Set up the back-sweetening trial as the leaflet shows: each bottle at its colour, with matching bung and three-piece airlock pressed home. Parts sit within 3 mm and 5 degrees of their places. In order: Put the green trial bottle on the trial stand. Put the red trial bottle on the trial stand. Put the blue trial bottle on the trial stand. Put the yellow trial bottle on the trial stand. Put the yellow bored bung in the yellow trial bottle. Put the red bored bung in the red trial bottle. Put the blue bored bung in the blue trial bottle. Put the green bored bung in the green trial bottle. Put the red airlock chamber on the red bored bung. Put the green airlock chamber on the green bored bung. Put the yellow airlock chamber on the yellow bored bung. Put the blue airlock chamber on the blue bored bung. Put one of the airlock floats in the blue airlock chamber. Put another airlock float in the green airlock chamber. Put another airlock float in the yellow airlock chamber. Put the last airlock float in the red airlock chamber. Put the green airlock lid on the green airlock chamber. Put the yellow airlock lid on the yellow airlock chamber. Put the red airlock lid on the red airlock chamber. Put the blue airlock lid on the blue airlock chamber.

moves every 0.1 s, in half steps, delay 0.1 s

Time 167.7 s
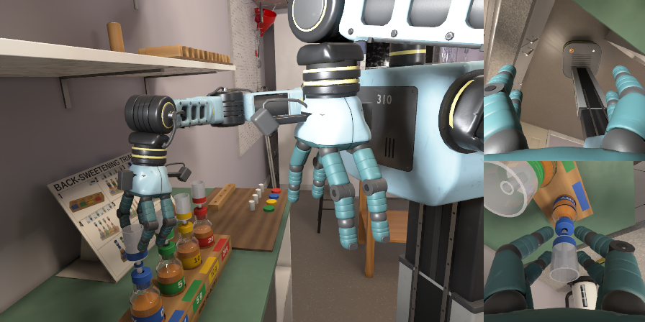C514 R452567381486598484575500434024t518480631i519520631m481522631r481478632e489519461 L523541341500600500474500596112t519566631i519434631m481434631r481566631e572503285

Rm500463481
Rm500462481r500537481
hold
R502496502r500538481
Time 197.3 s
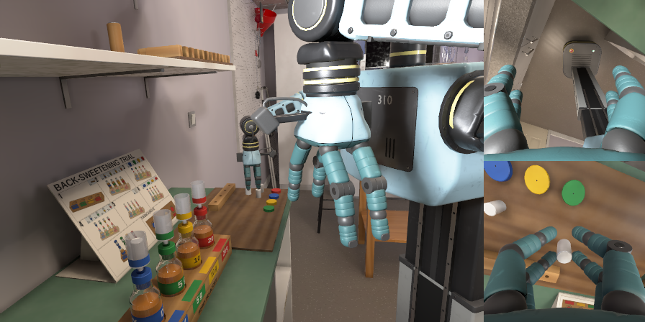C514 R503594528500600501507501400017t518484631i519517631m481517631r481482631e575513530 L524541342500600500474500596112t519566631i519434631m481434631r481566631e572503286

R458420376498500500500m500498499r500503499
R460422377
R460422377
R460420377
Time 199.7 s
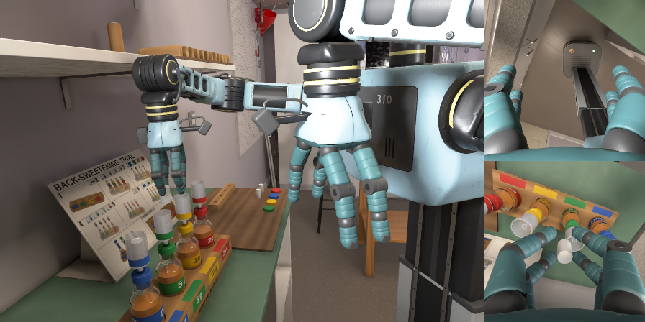C514 R460551405501600501507501400017t518484631i519517631m481517631r481483631e490511475 L524541341500600500474500596112t519566631i519434631m481434631r481566631e572502285

hold
Rm500496499
hold
hold
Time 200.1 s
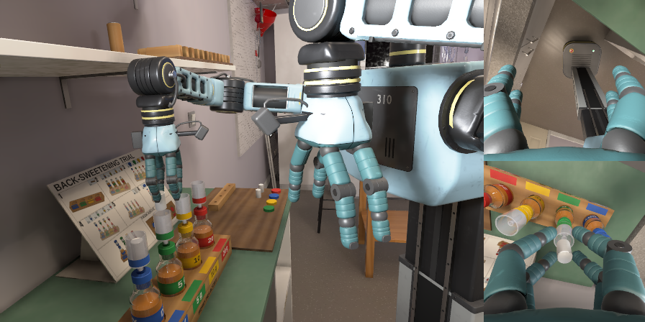C514 R459552401500600500507500400017t518484631i519517631m481517632r481483631e490511470 L524541341500600500474500596112t519566631i519434631m481434631r481566631e573503285

Rm500495498
hold
Rr500503500
R503498504m500496498
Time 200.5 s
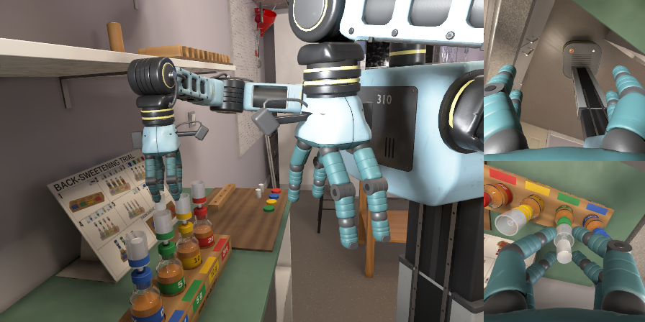C514 R459553401500600500507500400017t518484631i519517631m481517631r481483631e490511470 L524541341500600500474500596112t519566631i519434631m481434631r481566631e573503285

hold
hold
Rr500505499
Rm500497499r500505498
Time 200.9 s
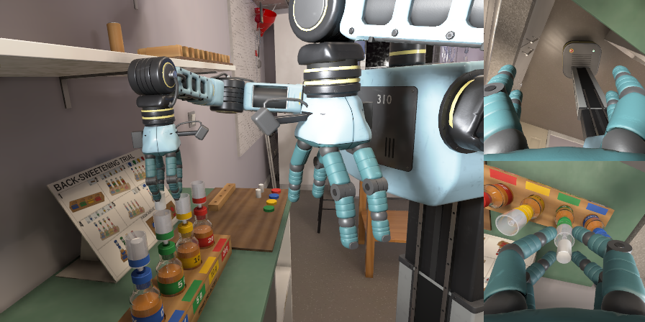C514 R459552401500600500507500400017t518484631i519517631m481516631r481482632e490511471 L524541341500600500474500596112t519566631i519434631m481434631r481566631e573503285

hold
R503500504
R502502502504500499500
R502506502510500498500
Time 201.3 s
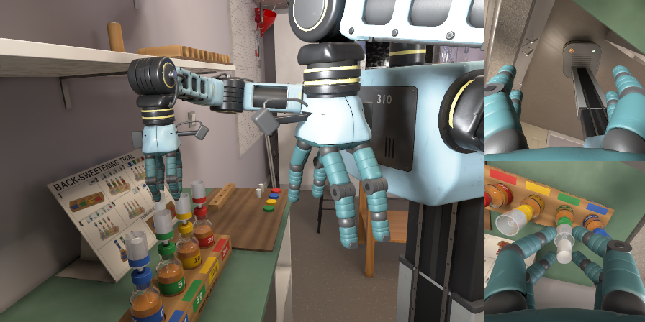C514 R459552401500600500507500400017t518484631i519517631m481517631r481483631e490511471 L524541341500600500474500596112t519566631i519434631m481434631r481566631e573503285

R502514500
R502524500
R502530500
R502532502
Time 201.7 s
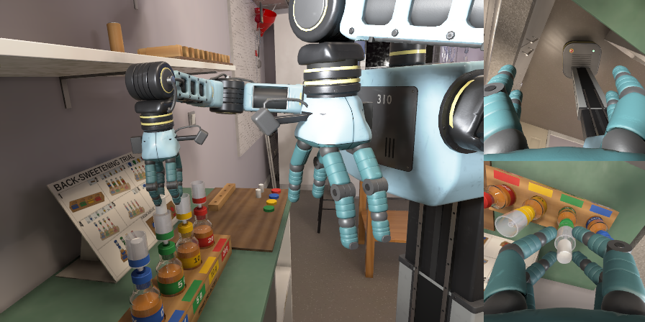C514 R459555401501600505507505400017t518484631i519517631m481517631r481483631e490511468 L524541341500600500474500596112t519566631i519434631m481434631r481566631e572503285

R503528504
R503520504500500500500
R503512504
hold
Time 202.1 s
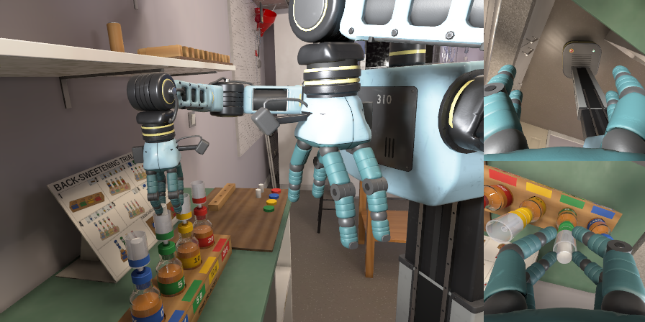C514 R459560401501600505507505400017t518484631i519517631m481517631r481483631e489513469 L524541341500600500474500596112t519566631i519434631m481434631r481566631e573503285

hold
R502500502m500497500
hold
hold
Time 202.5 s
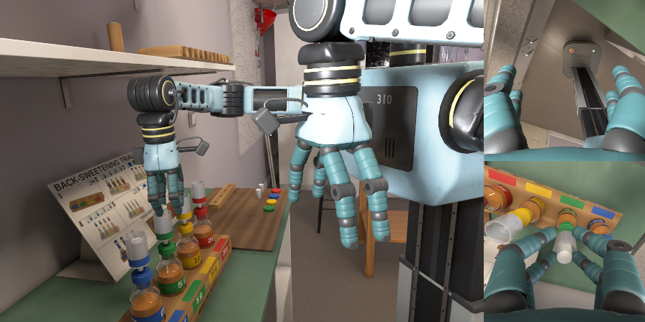C514 R459560401501600505507505400017t518484631i519517631m481517631r481483631e489514469 L524541341500600500474500596112t519566631i519434631m481434631r481566631e573503285

Rr500505498
hold
hold
R504500501
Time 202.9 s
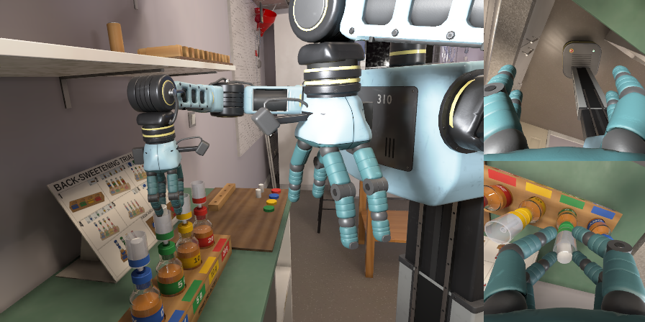C514 R459560401501600505507505400017t518484631i519517631m481517631r481483631e489514469 L524541341500600500474500596112t519566631i519434631m481434631r481566631e572503285

Rt500488500i500512500m500510499r500491499
Rt500483500i500516500m500517499r500484499
Rt500486500m500519499r500482499
Rm500511500r500489501
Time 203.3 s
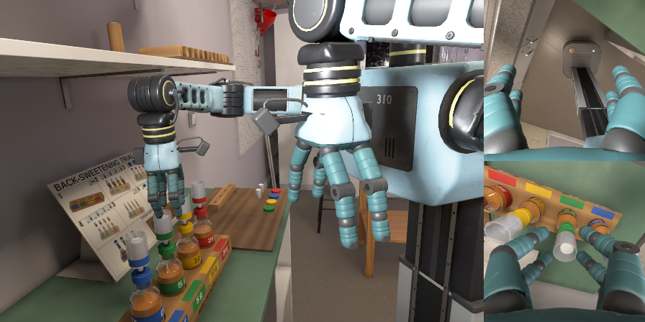C514 R459560401501600505507505400041t518471631i519528631m481527631r481474630e489514469 L524541341500600500474500596112t519566631i519434631m481434631r481566631e572503285

Rm500503500r500496501
hold
hold
hold
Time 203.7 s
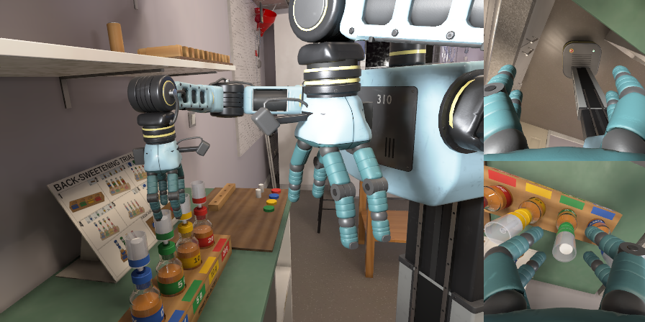C514 R460560401501600505507505400049t518467631i519533631m481534631r481467631e489514469 L524541341500600500474500596112t519566631i519434631m481434631r481566631e573503285

hold
hold
R502496502t500488500i500512500m500511500r500488500
R502492500t500480500i500520500m500520500r500480500
R503492493m500518500
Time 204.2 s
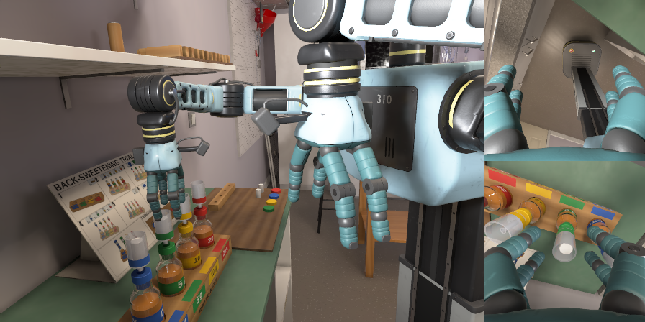C514 R460560401501600505507505400061t518461631i519538631m481538631r481462631e489514469 L524541341500600500474500596112t519566631i519434631m481434631r481566631e573503285

R503494485498500500500
R504498479
R503498475496500501500
R503500475
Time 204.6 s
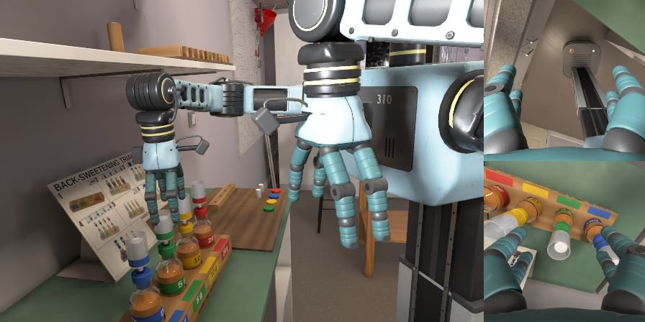C514 R460559398501600504507504400088t518447631i519552631m481553631r481447631e489513467 L524541341500600500474500596112t519566631i519434631m481434631r481566631e573503285

R503500475496500501500i500501500
R505500475
R505498475496500501500
R505498475
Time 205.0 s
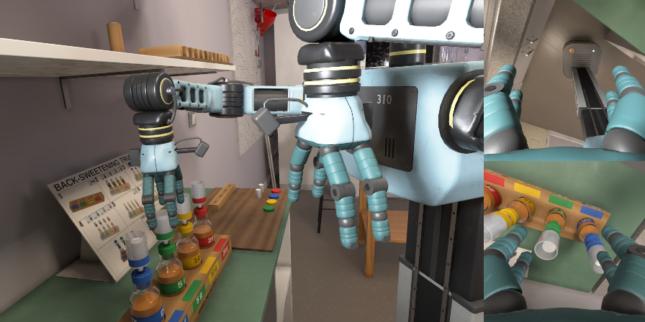C514 R460559394501600502507502400089t518447631i519553631m481553631r481447631e489513463 L524541341500600500474500596112t519566631i519434631m481434631r481566631e572503285

R503498475496500503500
R504500477
R504502477496500503500
R503512483
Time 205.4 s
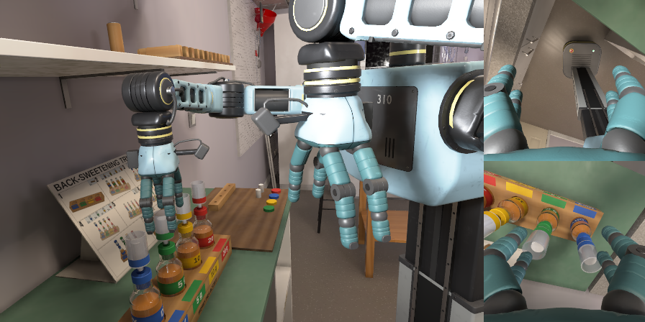C514 R460559389500600501507501400089t518447631i519553631m481553631r481447631e489513460 L524541341500600500474500596112t519566631i519434631m481434631r481566631e572503285

R502522489
R501524496
R502520500
R502512502
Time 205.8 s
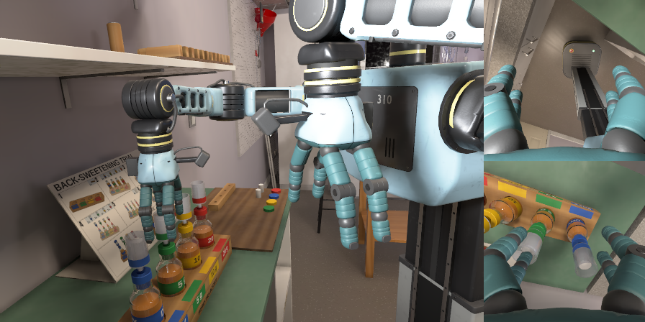C514 R460562387500600500507500400089t518447631i519553631m481553631r481447631e489514458 L524541341500600500474500596112t519566631i519434631m481434631r481566631e573503285

R503506504
R503502506
hold
R503502507
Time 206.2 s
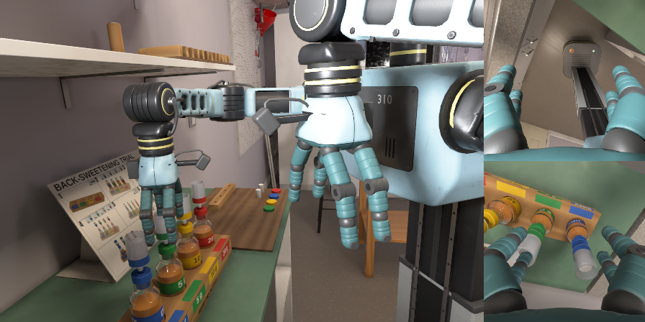C514 R460563387499600500507500400089t518447631i519553631m481553631r481447631e489515458 L524541341500600500474500596112t519566631i519434631m481434631r481566631e573503285

R502502508
hold
R501500506
R503496506r500501501
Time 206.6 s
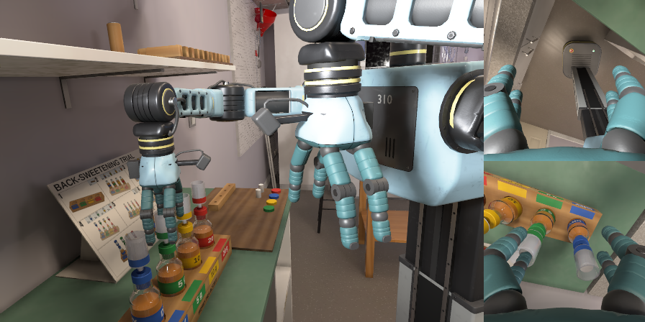C514 R460563388499600501507501400089t518447631i519553631m481553631r481446631e489515458 L524541341500600500474500596112t519566631i519434631m481434631r481566631e573503285

R503492504
hold
hold
hold
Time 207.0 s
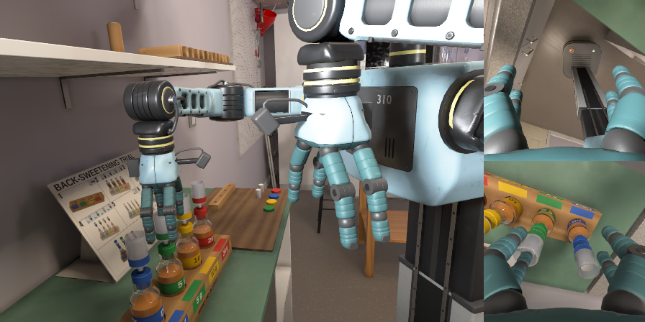C514 R460563388500600500507500400089t518447631i519553631m481553631r481447632e489515459 L524541341500600500474500596112t519566631i519434631m481434631r481566631e572503285

Rr500500499
hold
hold
R501484504
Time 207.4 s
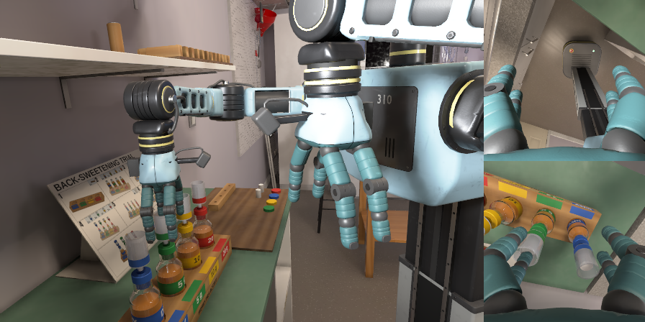C514 R460562388500600500507500400089t518447631i519553631m481553631r481447631e489515459 L524541341500600500474500596112t519566631i519434631m481434631r481566631e573503285

R503472507
R512466530
R524468559t500506500i500495500m500493500r500507500
R536478593t500512500i500489500m500487500r500513500
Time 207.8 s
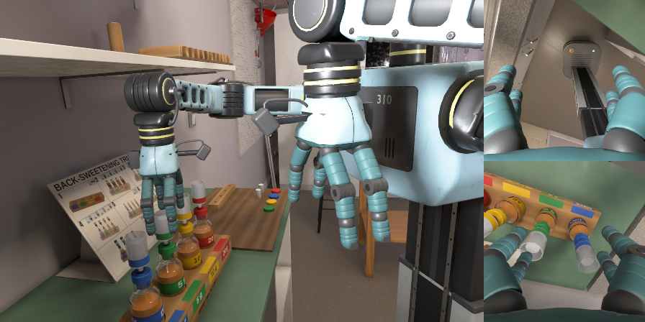C514 R461559390499600500507500400089t518448631i519553631m481553631r481447631e489513460 L524541341500600500474500596112t519566631i519434631m481434631r481566631e573503285

R546486620t500512500i500489500m500487500r500513500
R551494635t500512500i500489500m500488500r500513500
R552500641t500512500i500489500m500488500r500512500
R554504640t500512500i500489500m500488500r500512500
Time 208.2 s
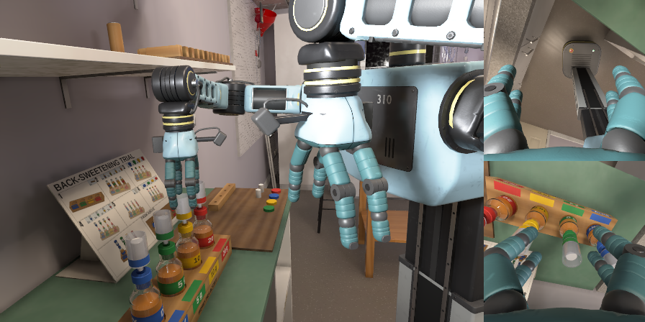C514 R468556408498600499507499400062t518462631i519541631m481538631r481462631e491513478 L524541341500600500474500596112t519566631i519434631m481434631r481566631e573503285

R554506640t500511500i500488500m500488500r500512500
R554508640t500505500i500488500m500495500r500505500
R554512642t500504500i500495500m500495500r500505500
R554516642t500501500m500499500r500501500
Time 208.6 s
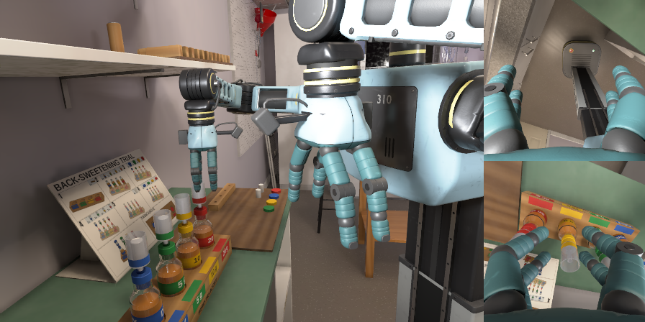C514 R476557431498600499507499400037t518474631i519527631m481528631r481473631e499515500 L524541341500600500474500596112t519566631i519434631m481434631r481566631e573503285

R552522641t500507498i500492498m500491498r500509498
R549528639t500501500i500498500m500499500r500501500
R547534638t500506499i500490498m500491498r500509498
R545542636t500498501i500501501m500501501r500498501
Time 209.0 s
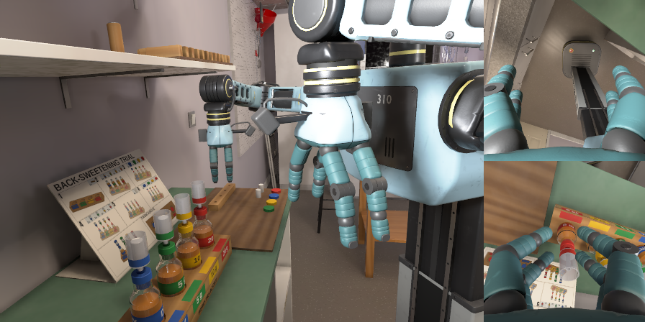C514 R484561454499600499507499400029t518478631i519523631m481523630r481478630e517517519 L524541342500600500474500596112t519566631i519434631m481434631r481566631e573503285

R542548634
R540552635i500504501m500504501
R540556633i500502500e639496532
R540558631e630498518
